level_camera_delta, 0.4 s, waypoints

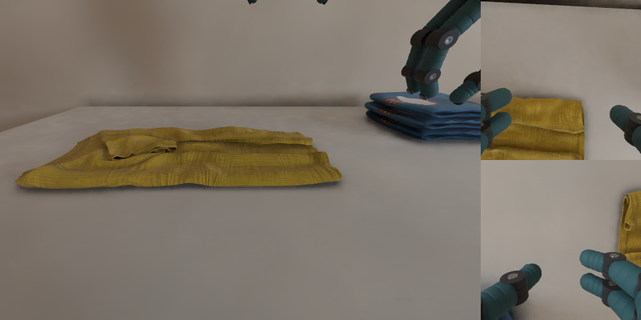R 248 34 249, -17 98 11, -98 -18 1, 33, tips 0 -26 145, 12 24 146, -12 24 146. L 70 -84 365, -3 92 40, 100 3 1, 86, tips 0 52 145, 12 -51 146, -12 -52 147. Base. Head 0 29. Camera 946, 0 48 88, 100 0 0

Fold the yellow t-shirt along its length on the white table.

R440516480495499494501t500500500i500500500m500500500 L531579500480500503474t500491500i500520500m500520500 B500500500
